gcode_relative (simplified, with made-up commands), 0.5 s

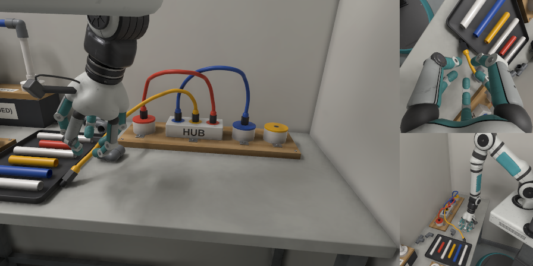R 350 215 97, -1 41 -91, 98 19 8, 40, tips 0 -28 146, 26 -8 146, 16 23 147, -17 23 147, -26 -8 147. Base. Camera 42 -190 321, 82 42 -39, 47 -88 4

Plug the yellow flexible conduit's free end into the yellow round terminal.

G91 G1 X-10.0 Y6.9 Z1.6 A0.2 B1.1 C-0.2 S39.8
